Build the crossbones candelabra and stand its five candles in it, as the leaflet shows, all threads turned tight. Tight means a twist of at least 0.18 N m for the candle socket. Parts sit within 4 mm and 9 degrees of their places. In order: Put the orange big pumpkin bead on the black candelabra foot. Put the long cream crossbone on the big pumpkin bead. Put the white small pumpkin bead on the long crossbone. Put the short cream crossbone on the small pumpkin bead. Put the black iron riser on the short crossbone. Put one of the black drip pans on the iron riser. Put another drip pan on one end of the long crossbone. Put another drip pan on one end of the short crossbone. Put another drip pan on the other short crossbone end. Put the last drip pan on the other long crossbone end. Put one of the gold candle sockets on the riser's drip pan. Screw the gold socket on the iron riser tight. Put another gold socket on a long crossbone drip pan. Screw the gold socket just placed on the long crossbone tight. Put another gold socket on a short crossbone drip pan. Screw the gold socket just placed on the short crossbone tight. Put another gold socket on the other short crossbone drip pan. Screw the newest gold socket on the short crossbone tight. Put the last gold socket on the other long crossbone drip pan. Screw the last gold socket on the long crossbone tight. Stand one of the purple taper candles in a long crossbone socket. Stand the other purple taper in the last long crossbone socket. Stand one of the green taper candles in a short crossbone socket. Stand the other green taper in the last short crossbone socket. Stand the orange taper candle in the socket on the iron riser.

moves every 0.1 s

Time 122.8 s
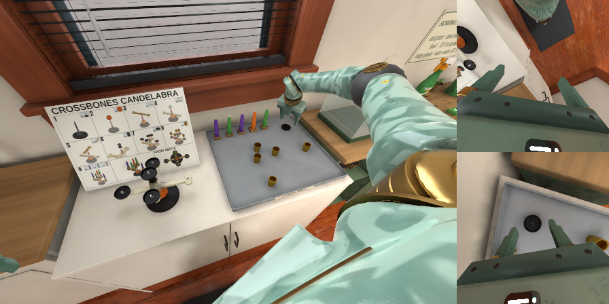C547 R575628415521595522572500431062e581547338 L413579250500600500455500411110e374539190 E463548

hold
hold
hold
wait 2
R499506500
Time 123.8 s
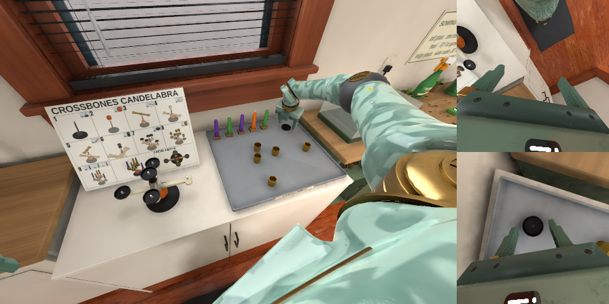C547 R575635416522595523573500432062e577552339 L413579250500600500455500411110e374539190 E463548

R500510500
R500506500
R500505499
hold
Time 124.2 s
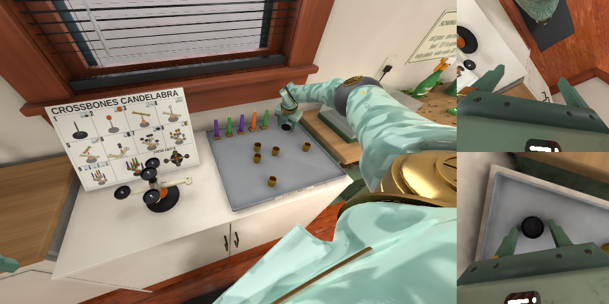C547 R574639416522595523573500432062e575555340 L413579250500600500455500411110e374539190 E463548

hold
hold
R501499500500500500477
hold
R500500500
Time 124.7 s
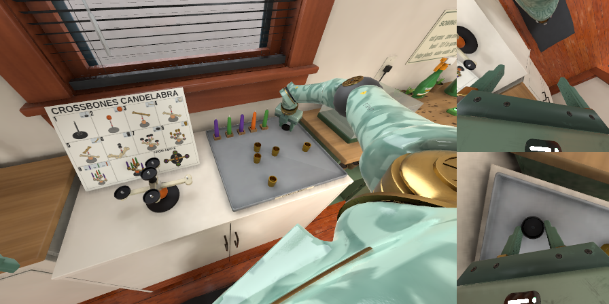C547 R575639416522595523573500432045e575555340 L413579250500600500455500411110e374539190 E463548

hold
R500495500
R500487500500500500494
R494478495
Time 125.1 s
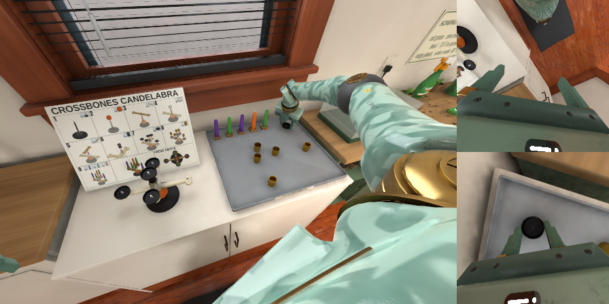C547 R574635416522595523573500432045e576553339 L413579250500600500455500411110e374539190 E463548

R484474486500501500500
R473473478
R465476471499502500500
R461477468499502500500
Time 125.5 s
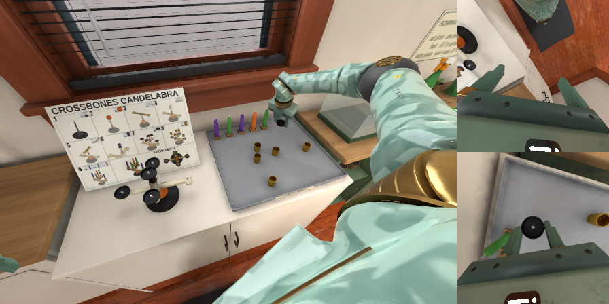C547 R561625406522595523572500430045e583544337 L413580250500600500455500411110e374539190 E463548

R460478467499502500500
R459481466499502500500
R459484465499502501500
R458487464499502501500
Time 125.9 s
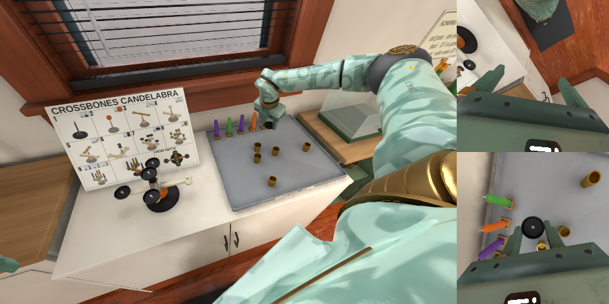C547 R544617391522595522570500428045e584539337 L413580250500600500455500411110e374539190 E463548

R456490464499503500500
R456494464
R456497464499502500500
R456500463499502501500
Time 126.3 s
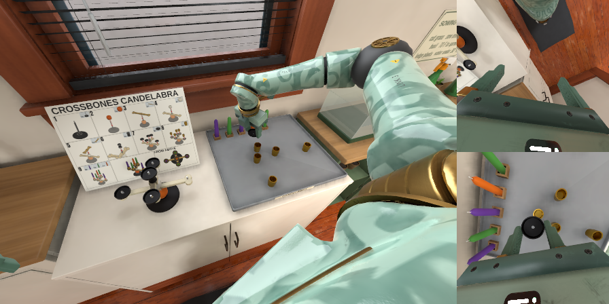C547 R524614376524595521567500426045e576537340 L413579250500600500455500411110e374539190 E463548

R456501463500502501500
R456500464500502500500
R456500464499502500500
R457501464499502500500
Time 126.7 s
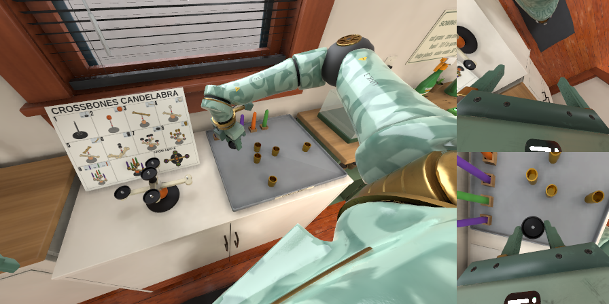C547 R505615361524595520565500424045e561537344 L413579250500600500455500411110e374539191 E463548

R457501464499502500500
R457500463499502501500
R457500464500502501500e454498497
R458500465500502501500
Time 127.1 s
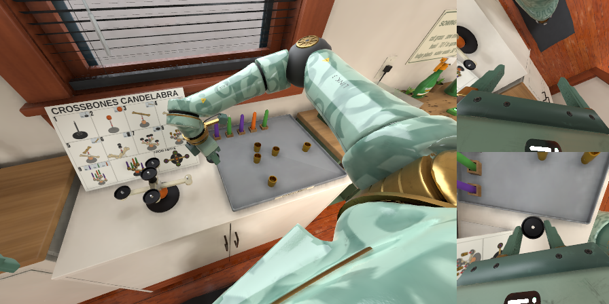C547 R488615347525595519562500422045e542537344 L413580250500600500455500411110e374539190 E463548

R459500465500502500500
R466500471499502500500
R477499481
R488499490
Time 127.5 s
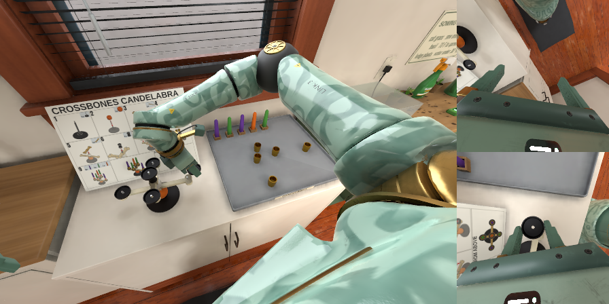C547 R473615335526595518560499420045e526539341 L413580250500600500455500411110e374539191 E463548

R495500495
R498500497
R499499499
hold
hold
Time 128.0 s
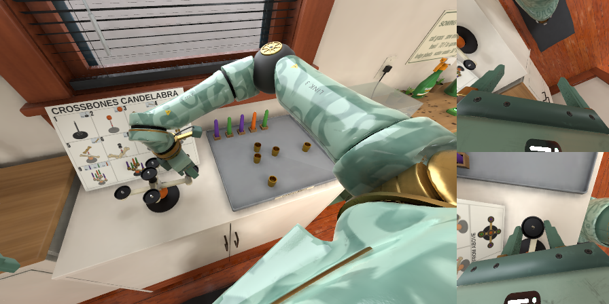C547 R472615334525595518560499420045e524539340 L413580250500600500455500411110e374539190 E463548

hold
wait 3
R497500498
R494500495
R492501493
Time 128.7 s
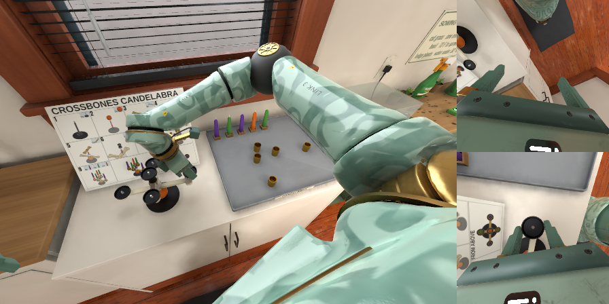C547 R470615333525595518560499420045e522539340 L413580250500600500455500411110e374540190 E463548

R491502493501500501500
R494505495
R497507497
R499509499
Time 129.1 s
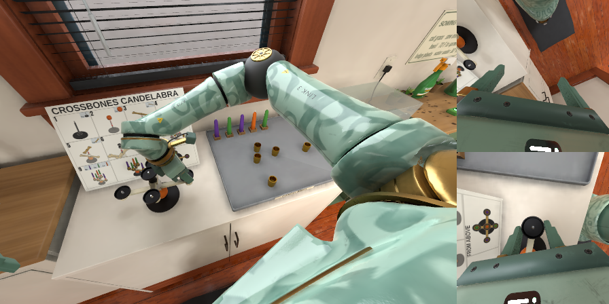C547 R467618331525595519560500420045e519541338 L413580250500600500455500411110e374539190 E463548

R500509500
R501508500
R501506500
hold
